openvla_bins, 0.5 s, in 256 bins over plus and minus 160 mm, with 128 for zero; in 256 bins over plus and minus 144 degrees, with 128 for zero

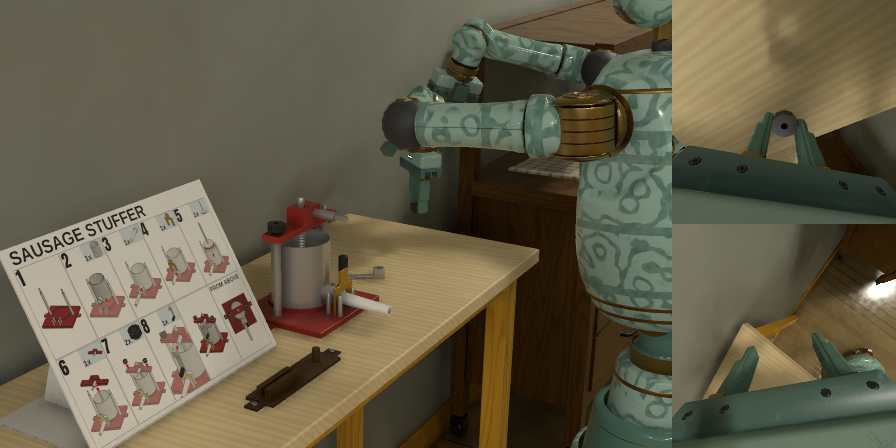R 238 -228 2367, -30 85 44, 92 15 35, 71. L 174 -40 2194, -2 95 31, -34 -30 89, 30. Base. Camera 727, 0 -95 -31

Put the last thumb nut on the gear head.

128 128 128 128 128 128 165 78 106 44 129 97 119 46 128 128 128
